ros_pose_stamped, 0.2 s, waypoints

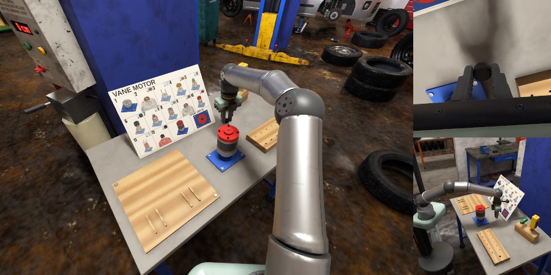R 688 86 87, -1 0 -100, 47 -88 0, 25. Base. Head 2 45. Camera 14 153 644, 70 3 -71, 4 -100 0
pose: {position: {x: 0.6876, y: 0.0864, z: 0.0873}, orientation: {x: 0.970, y: 0.244, z: -0.003, w: 0.000}}
gripper: {position: 0.0248}
base: {forward: 0.0000, left: 0.0000, turn_left: 0.000}
head: {pan: 0.038, tilt: 0.788}

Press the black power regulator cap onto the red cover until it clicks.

pose: {position: {x: 0.6643, y: 0.0865, z: 0.1367}, orientation: {x: 0.982, y: 0.190, z: -0.002, w: 0.000}}
gripper: {position: 0.0000}
head: {pan: 0.035, tilt: 0.789}
